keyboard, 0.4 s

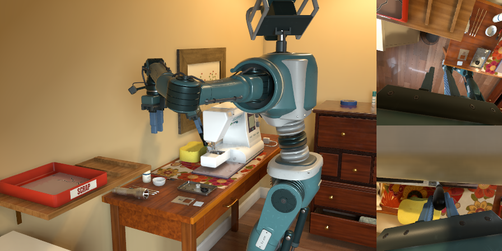R 57 435 1912, 32 95 -1, -21 6 -97, 25. L -112 287 1286, 0 100 1, 48 0 88, 24. Base. Camera 1382, 0 21 98, 100 2 0

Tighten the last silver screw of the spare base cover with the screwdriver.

R> a1 r1 w1 k16 q45 x25
